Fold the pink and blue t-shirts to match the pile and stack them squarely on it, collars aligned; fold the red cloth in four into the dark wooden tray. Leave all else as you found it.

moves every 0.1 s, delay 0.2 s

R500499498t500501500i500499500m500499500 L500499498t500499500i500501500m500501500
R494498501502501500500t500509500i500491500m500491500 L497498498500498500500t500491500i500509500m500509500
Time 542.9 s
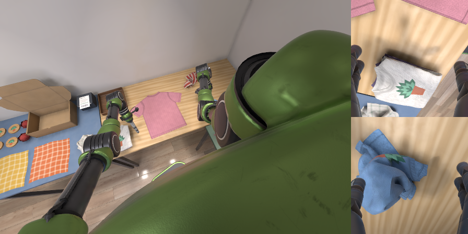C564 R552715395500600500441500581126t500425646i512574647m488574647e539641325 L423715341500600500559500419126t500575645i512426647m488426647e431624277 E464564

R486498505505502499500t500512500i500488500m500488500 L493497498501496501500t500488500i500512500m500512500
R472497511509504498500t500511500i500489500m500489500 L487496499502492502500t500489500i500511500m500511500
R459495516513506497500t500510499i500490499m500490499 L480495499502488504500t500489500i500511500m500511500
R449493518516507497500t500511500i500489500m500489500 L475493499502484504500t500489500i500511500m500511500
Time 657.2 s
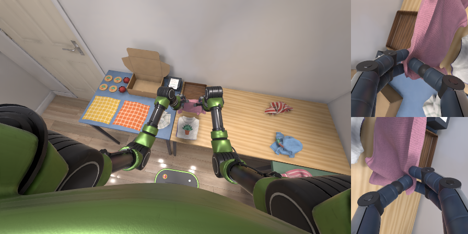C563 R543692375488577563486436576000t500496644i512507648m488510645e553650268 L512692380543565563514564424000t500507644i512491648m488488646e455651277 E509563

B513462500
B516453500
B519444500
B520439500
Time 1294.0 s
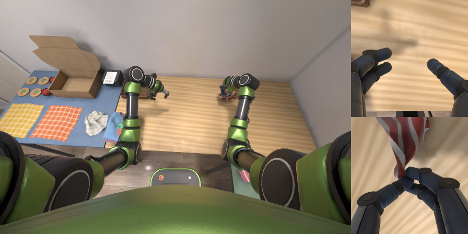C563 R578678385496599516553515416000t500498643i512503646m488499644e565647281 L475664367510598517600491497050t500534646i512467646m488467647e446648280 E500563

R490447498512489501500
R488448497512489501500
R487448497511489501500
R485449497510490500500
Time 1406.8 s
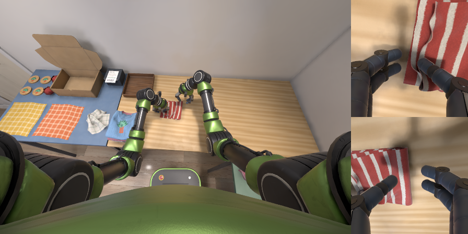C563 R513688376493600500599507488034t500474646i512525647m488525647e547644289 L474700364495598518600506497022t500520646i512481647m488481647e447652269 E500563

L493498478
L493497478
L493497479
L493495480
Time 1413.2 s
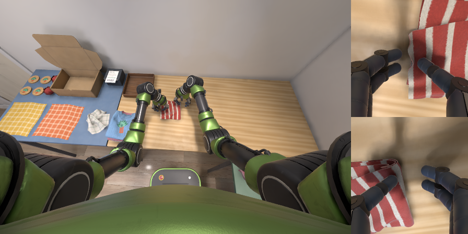C563 R511700378506600499599494487034t500474646i512525647m488525647e544642291 L473700367494600506600506496022t500520646i512481647m488481647e448649278 E500563

R509500499501499500500 L506499506
R509499498 L506499507
R509500498 L507499507
R509500498 L507499507
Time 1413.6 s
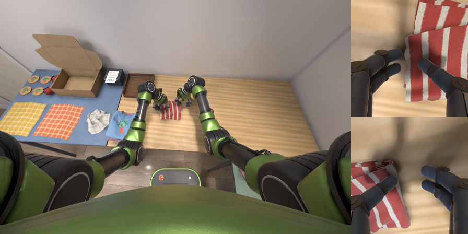C563 R514701378506600500599495488034t500474646i512525647m488525647e545643291 L474700369494600507600506495022t500520646i512481647m488481647e448648280 E500563

R508500498 L506499506
R506500498 L505499504
R504499498 L503499502
hold
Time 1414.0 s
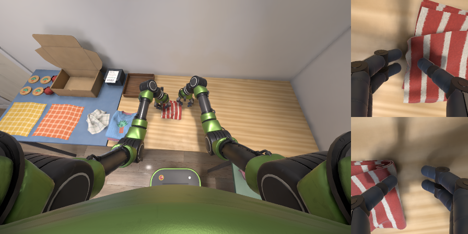C563 R516701378505600500599495488034t500474646i512525647m488525647e546643290 L476700371494600507600506495022t500520646i512481647m488481647e449647282 E500563

R501499499
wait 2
R500496499500500501500
R500493499
R501488499500500502500
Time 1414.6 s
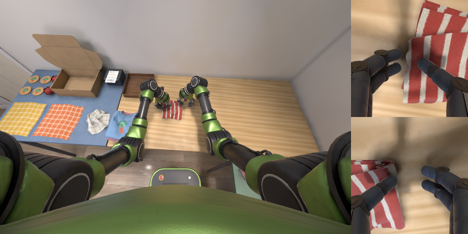C563 R517701377506600500599495488034t500474646i512525647m488525647e547643290 L477700372494600507600506495022t500520646i512481647m488481647e450647283 E500563

R501484500500500503500
R501481500500501503500
R500481500500501503500
R500483500500500503500
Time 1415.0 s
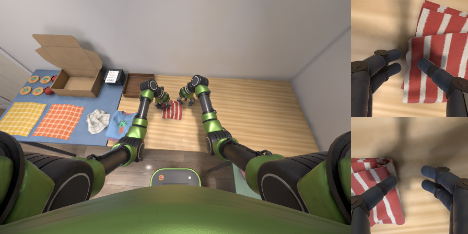C563 R517698377504600500599496488034t500474646i512525647m488525647e547643290 L477700372494600507600506495022t500520646i512481647m488481647e450647283 E500563

R500486500
hold
hold
hold
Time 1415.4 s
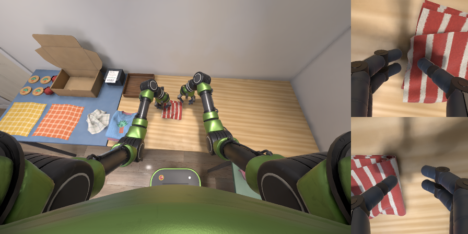C563 R517693378500600500599500488034t500474646i512525647m488525647e548643290 L477700372494600507600506495022t500520646i512481647m488481647e450647283 E500563

hold
L501500499t500494500i500505500m500505500
L502500499
L503500499i500505500m500505500
L503499499t500494500i500505500m500505500
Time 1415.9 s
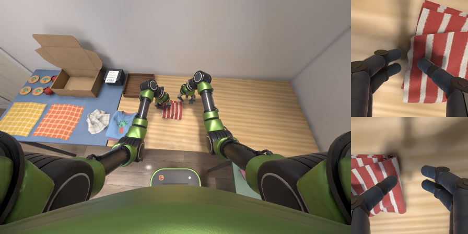C563 R517692378500600500599500488034t500474646i512525647m488525647e548643290 L477700372494600507600506495020t500519646i512482647m488482647e450647283 E500563

L503499499t500494500i500505500m500505500
L503499499t500494500i500505500m500505500
L504499499t500494500i500506500m500505500
Lt500494500i500506500m500505500
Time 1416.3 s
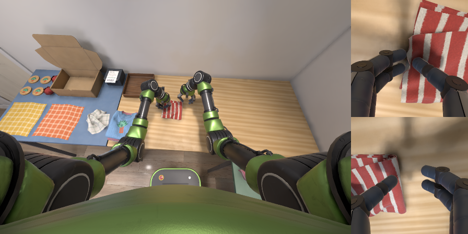C563 R517692378500600500599500488034t500474646i512525647m488525647e548643290 L478700372494600507600506495007t500512646i512488647m488488647e450647283 E500563

L503499499t500494500i500506500m500505500
Lt500494500i500506500m500506500
Lt500495499i500507499m500507499
Li500504499m500505499
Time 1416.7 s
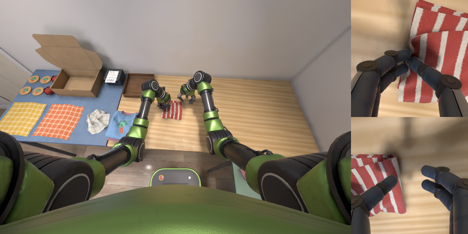C563 R517692378500600500599500488034t500474646i512525647m488525647e548643290 L479700372494600507600506495000t500506646i512493647m488492647e450647283 E500563

Lt500484492i500512494m500512494
Lt500474484i500520489m500520489
Lt500467477i500526484m500526484
Li500525485m500525485
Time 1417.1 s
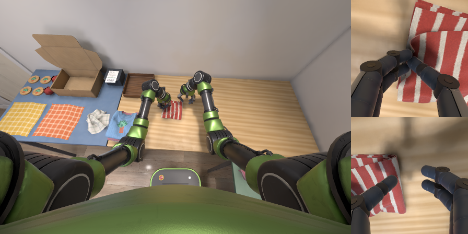C563 R517692378500600500599500488034t500474646i512525647m488525647e548643290 L479700372494600507600506495000t500505647i512496648m488494648e450646283 E500563

Lt500470479i500524486m500525486
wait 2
L500498500
L501497502500501500500
L502495504500502500500
